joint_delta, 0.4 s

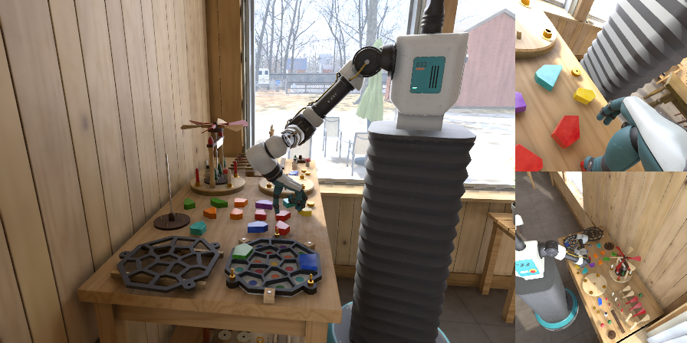R joints -2 43 98 76 -114 -118, 262 -384 58, 0 1 -100, -65 76 1, 61, tips 15 9 125, 24 85 126, 6 84 125, -10 40 66, -22 39 59. Torso joints 461. Base. Camera 1229 -104 489, -89 -36 -29, -37 93 0

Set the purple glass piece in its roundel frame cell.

R410577523488496309499t500500500i500500500m500500500r500500500l501500499 B500500500
